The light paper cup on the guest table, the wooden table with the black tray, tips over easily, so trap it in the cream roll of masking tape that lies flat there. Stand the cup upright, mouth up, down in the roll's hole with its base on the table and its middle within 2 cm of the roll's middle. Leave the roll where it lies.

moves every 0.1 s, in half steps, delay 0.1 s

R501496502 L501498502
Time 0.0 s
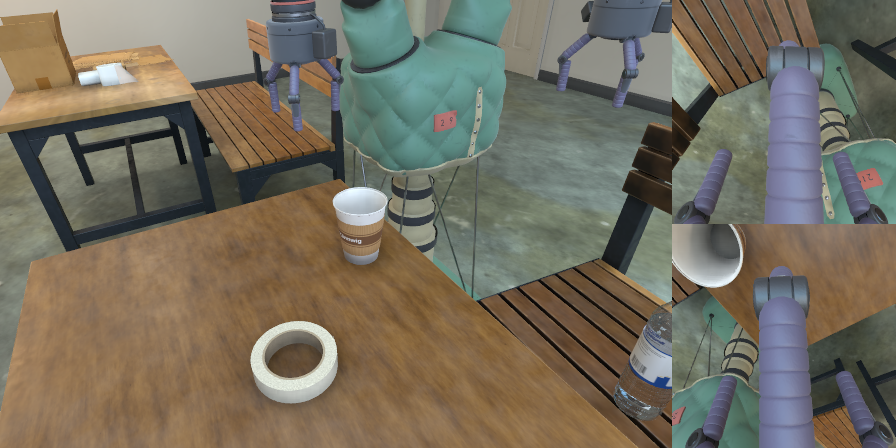C533 R485557419500600500410500457102e483432479 L604554421500600500410500457102e620444492

R511502494
R525512484
R544526469 L501496504
R560540457
R572554449
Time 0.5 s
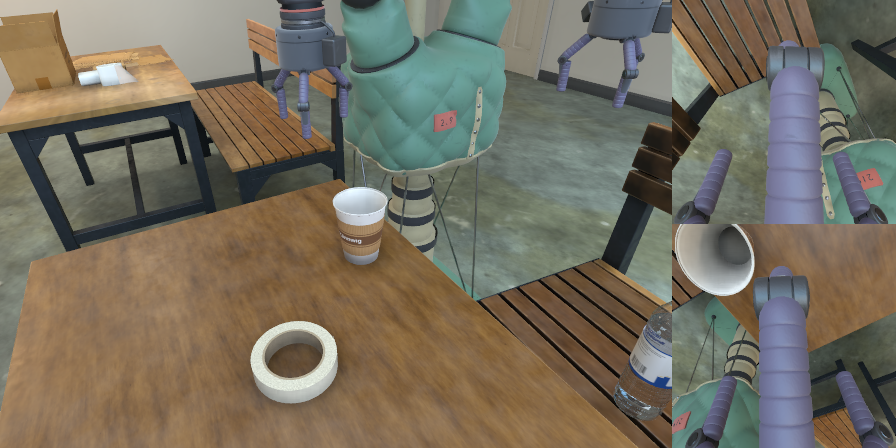C533 R490560415500600501410500457102e483433475 L604555421500600500410500457102e620444491

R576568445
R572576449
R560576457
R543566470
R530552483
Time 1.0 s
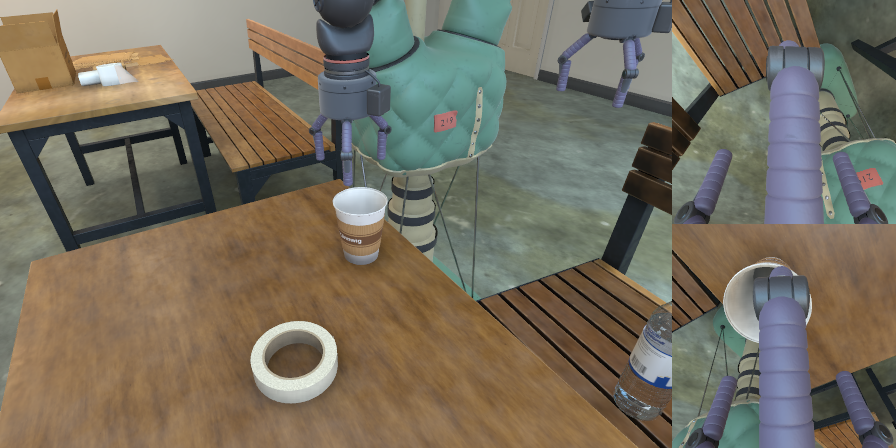C533 R504575404500600501410500457102e487443456 L604555421500600500410500457102e619443492

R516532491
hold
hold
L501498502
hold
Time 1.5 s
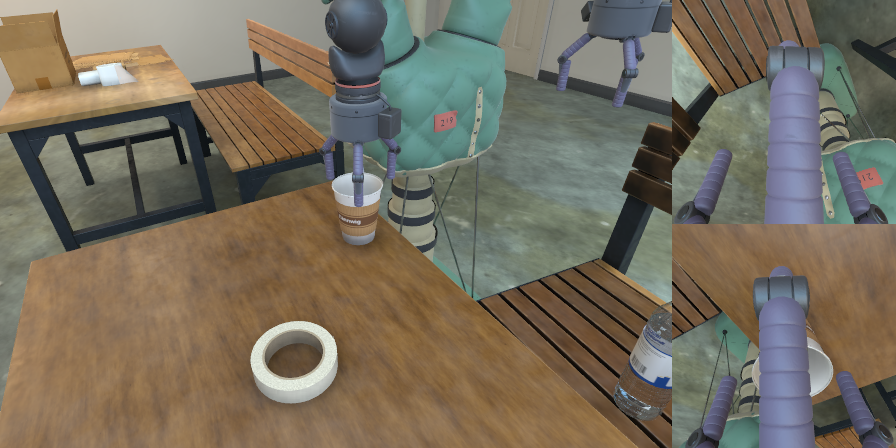C533 R507581402500600500410500457102e488448450 L604554421500600500410500457102e620443492

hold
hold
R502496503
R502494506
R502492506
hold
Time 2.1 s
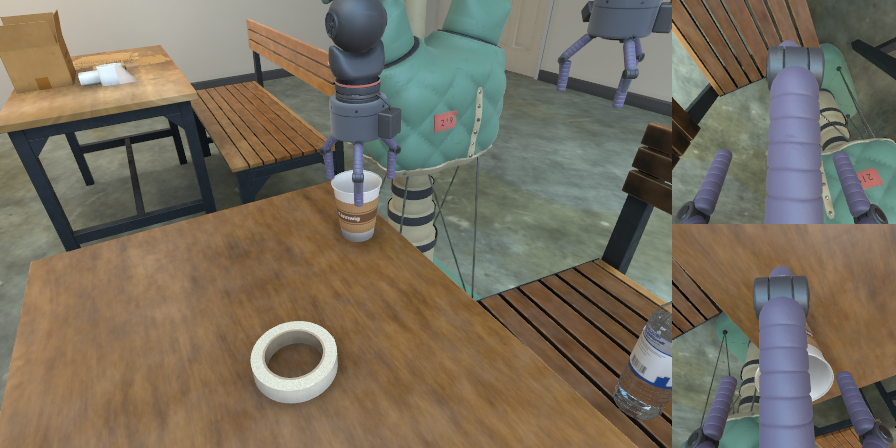C533 R507581402500600500410500457102e488448450 L604555421500600500410500457102e620444492

hold
hold
R499498518
R499498538
R498500567
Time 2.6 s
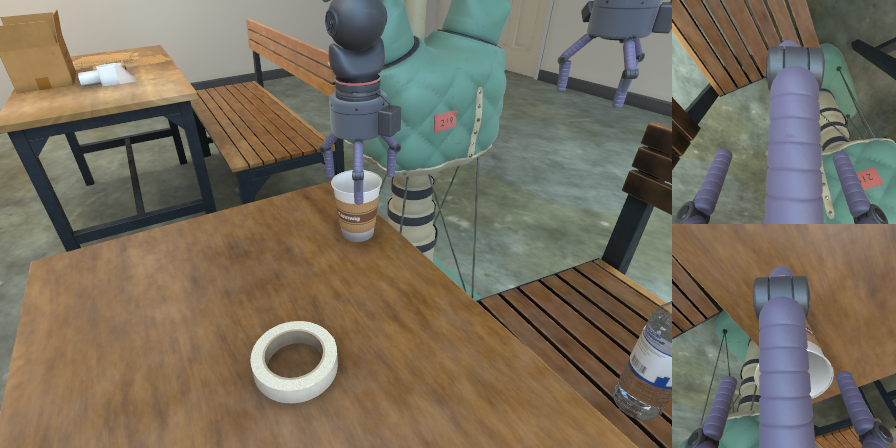C533 R507580404500600500410500457102e488448450 L604555421500600500410500457102e620444492

R498502584
R497510580
R498516561
R499522536
R500526517
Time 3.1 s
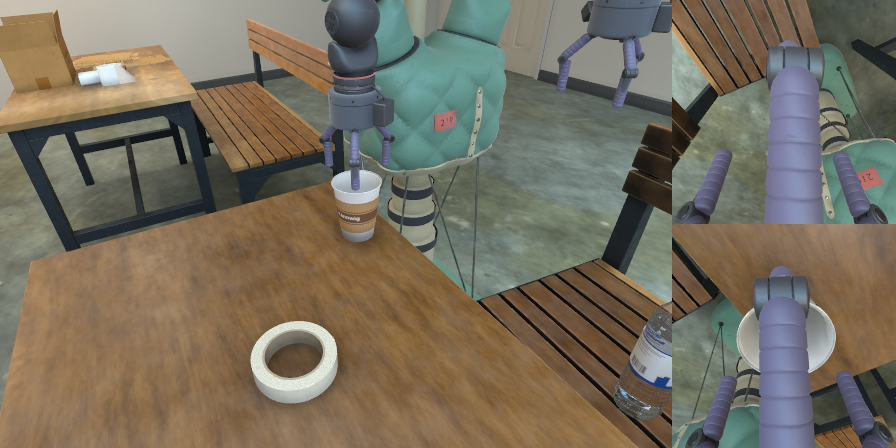C533 R506583418500600500410500457102e487445457 L604554421500600500410500457102e620444492

R500536507
R501544504
R501542504
R500532503
R501516502
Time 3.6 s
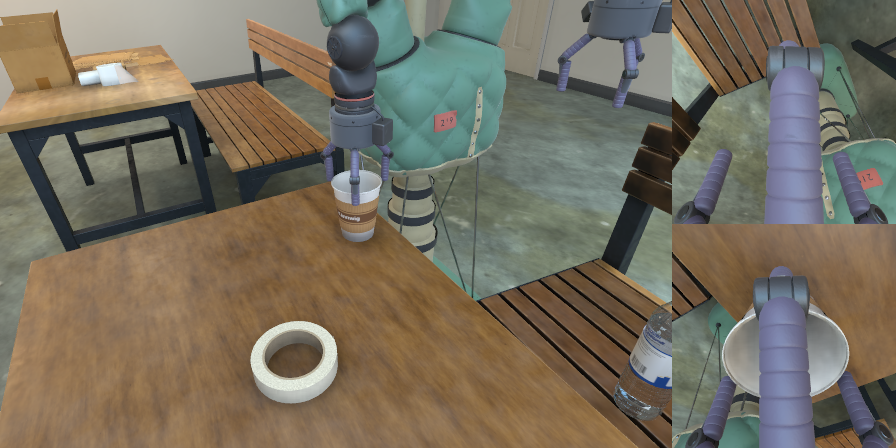C533 R506591419500600501410500457102e487451452 L604555421500600500410500457102e620444492

hold
hold
R501496502498500501481
hold
hold
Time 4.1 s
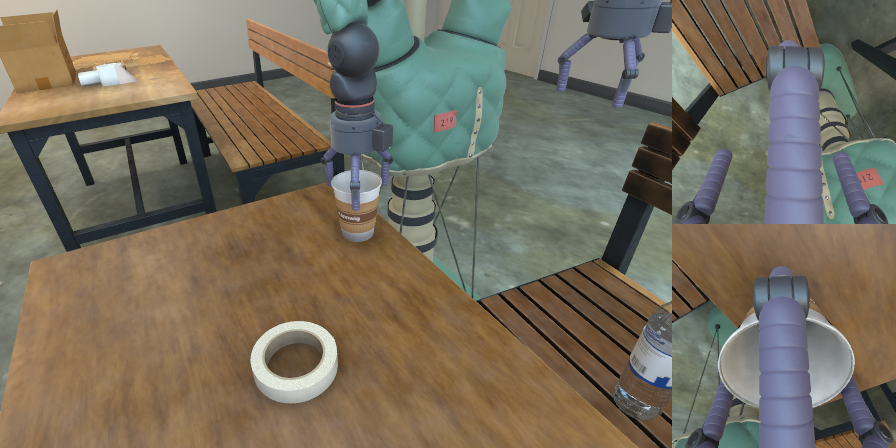C533 R506593419500600500410500457102e487453451 L604555421500600500410500457102e620444492

hold
hold
hold
hold
R500496503500500500496
hold
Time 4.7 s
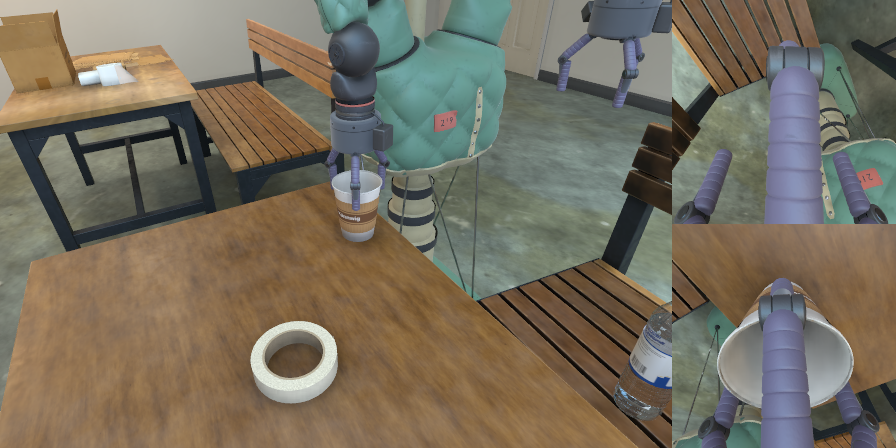C533 R506593419500600500410500457086e487453451 L604555421500600500410500457102e620444492

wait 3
R501498502
hold
hold
R501482502
R500464500
R498442491
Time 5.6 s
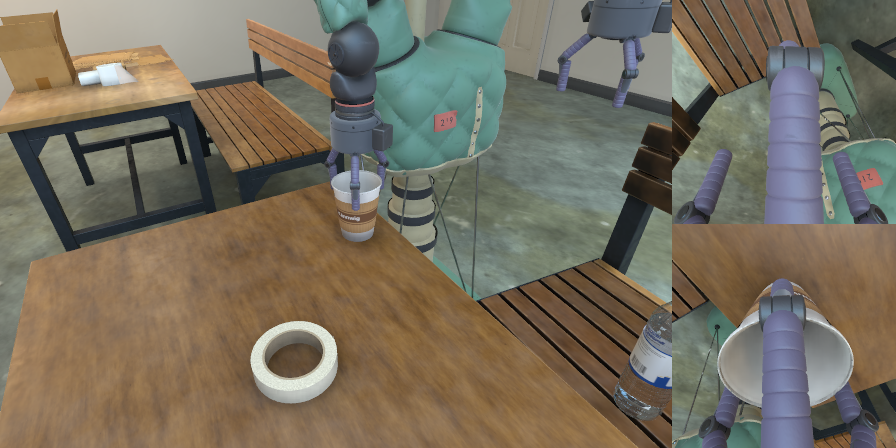C533 R506593419500600500410500457085e487452452 L604555421500600500410500457102e619444492

R493430478
R482436446
R472448416
R466468391
R463482380
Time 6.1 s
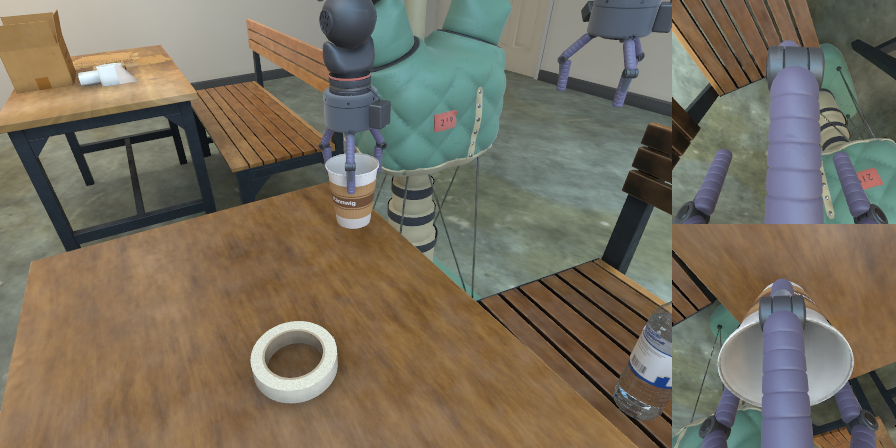C533 R503581411500600500410500457085e486446455 L604554421500600500410500457102e620444492

R462492379
R461496377
R461496377
R462496376
R461498377
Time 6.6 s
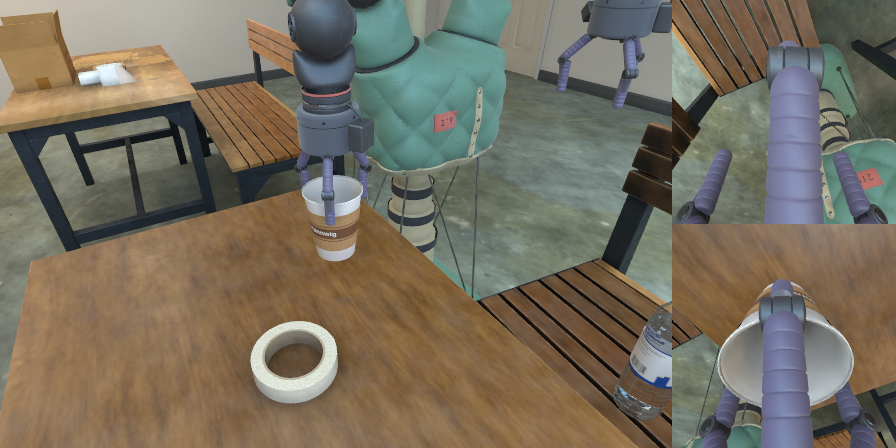C533 R494579382500600501410500457084e485456441 L604555421500600500410500457102e620443492

R461498377
R461498377
R462498379
R467498392
R472498409
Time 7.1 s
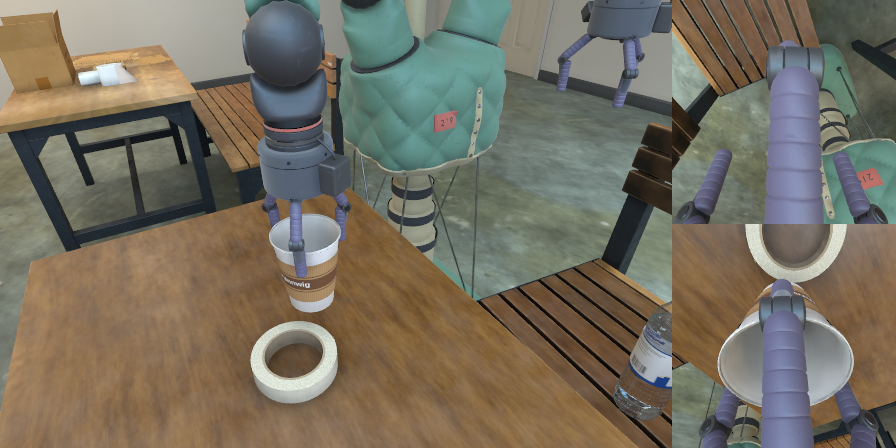C533 R487579358500600501410500457084e486468430 L604555421500600500410500457102e620443492

R478498434
R485498454
R492498476
R497498490
hold
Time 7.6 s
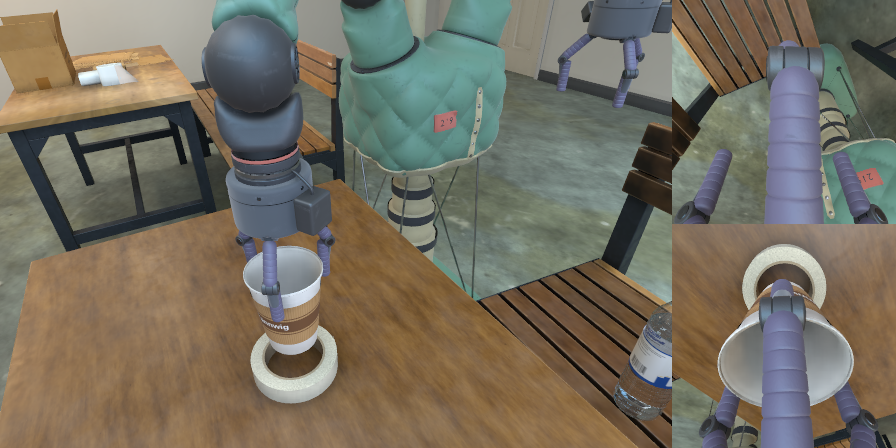C533 R482580343500600500410500457084e487481423 L604555421500600500410500457102e620443492

hold
hold
R500520503
R498542504
R499560506
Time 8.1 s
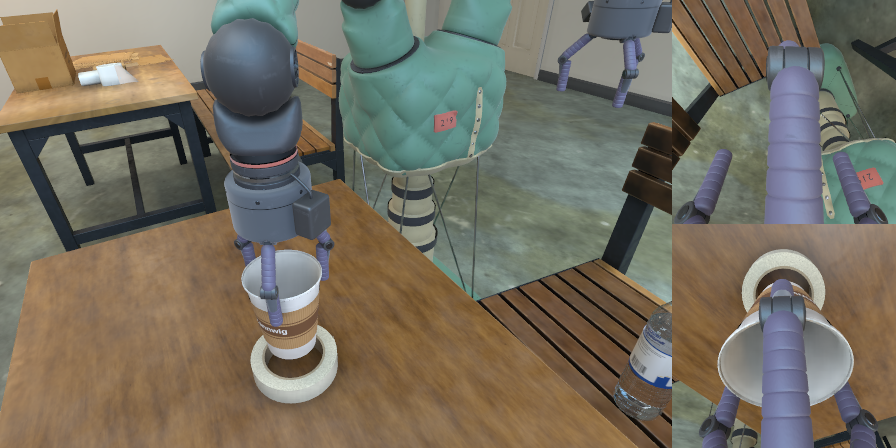C533 R482583343500600500410500457084e487483422 L604555421500600500410500457102e620443492

R500556503
R502542503
R502528503
R502514503
hold
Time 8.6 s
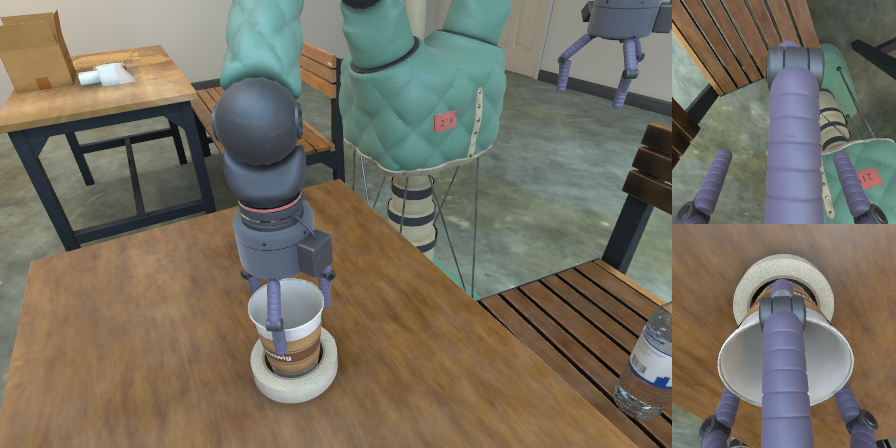C533 R482592343500600500410500457084e487489420 L604555421500600500410500457102e620443492

R500498503
hold
hold
R500498503500500500518
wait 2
R502496503
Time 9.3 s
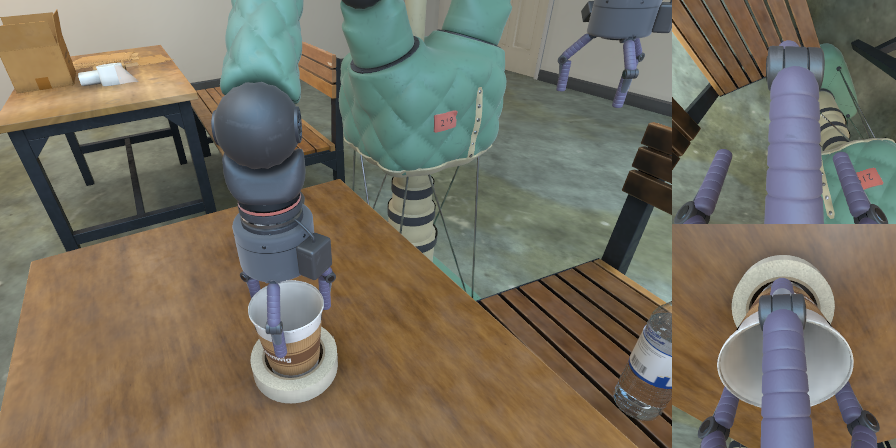C533 R481593343500600500410500457098e487490420 L604555421500600500410500457102e620443492

hold
R502494503
R501486502
R501472502
R501450502
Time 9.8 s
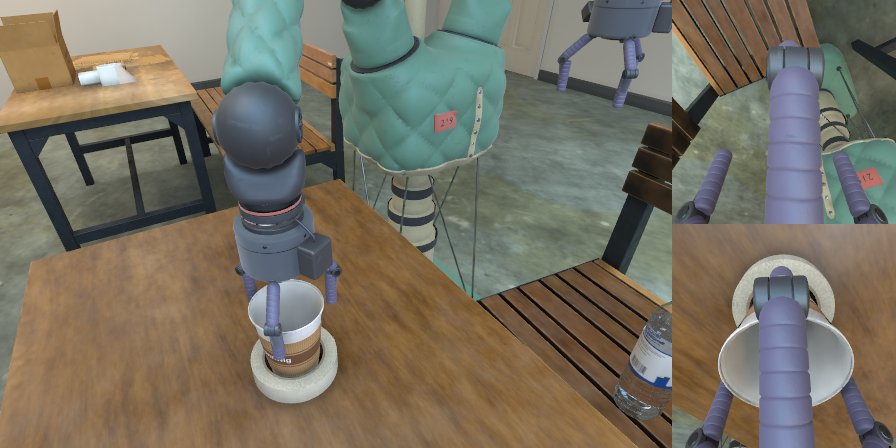C533 R482592343500600500410500457102e487489420 L604555421500600500410500457102e620443492

R501430504
R503414510
R504404519
R506404535
R510416550
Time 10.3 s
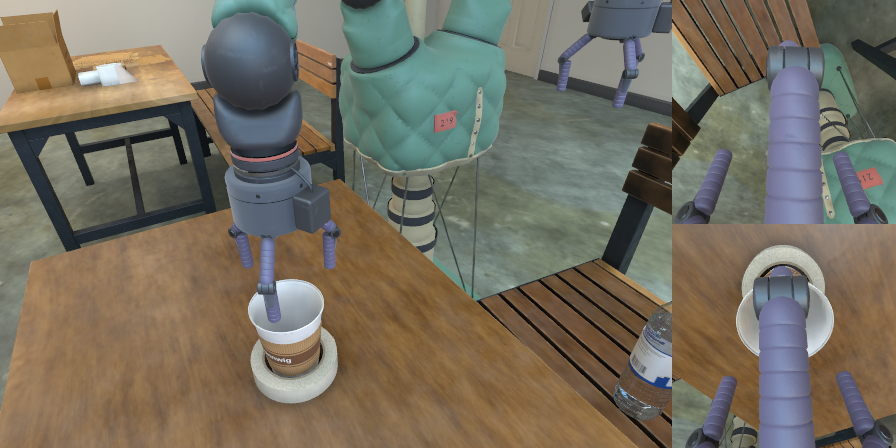C533 R482577344500600500410500457102e487480423 L604555421500600500410500457102e620443492

R512432559
R513450558
R509466546
R506482528
hold
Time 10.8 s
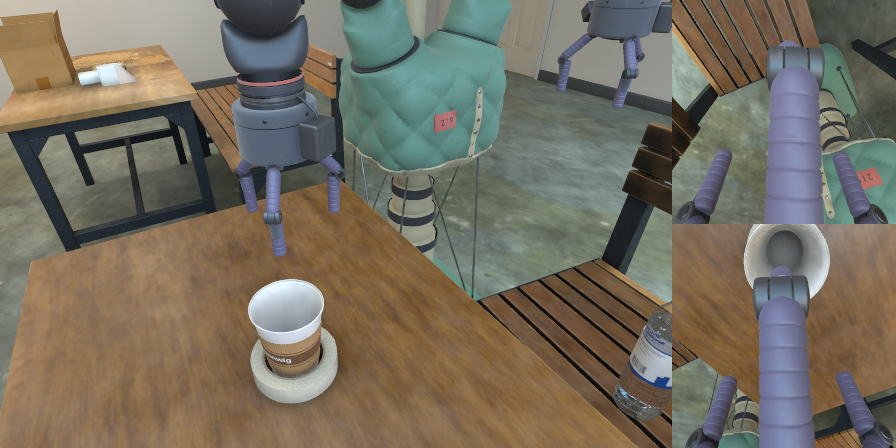C533 R484566355500600500410500457102e486464433 L604555421500600500410500457102e620443492

hold
hold
hold
hold
hold
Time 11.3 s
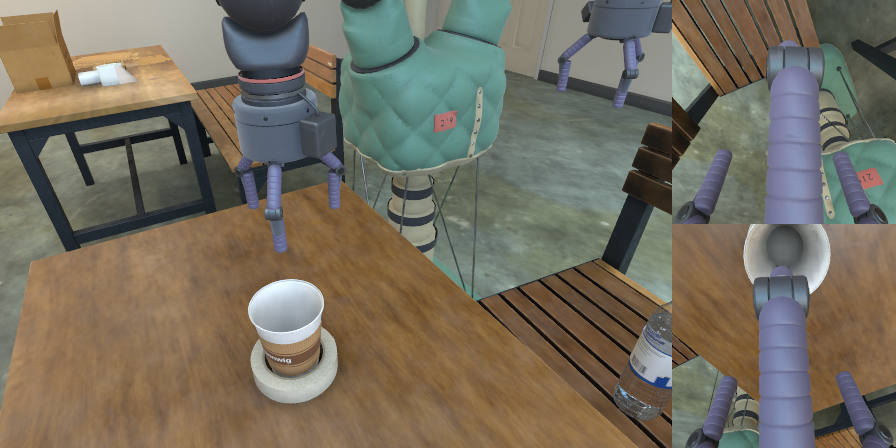C533 R484565355500600500410500457102e486463433 L604555421500600500410500457102e620443492

hold
hold
hold
hold
hold
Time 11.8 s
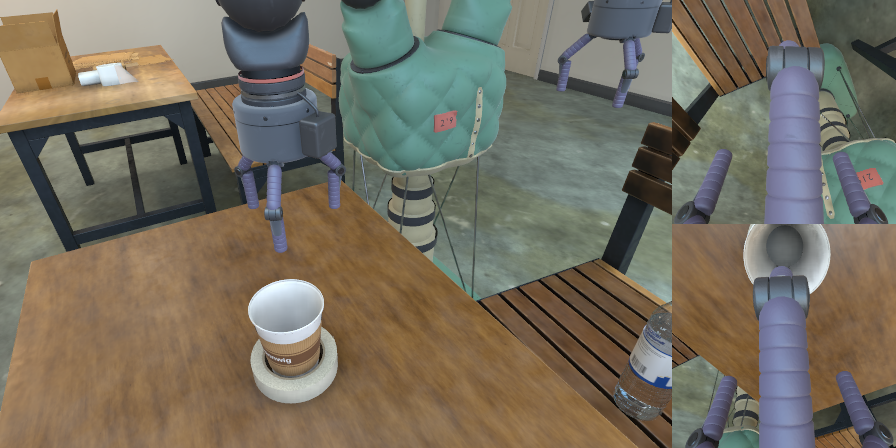C533 R484565355500600500410500457102e486463433 L604555421500600500410500457102e620443492

done
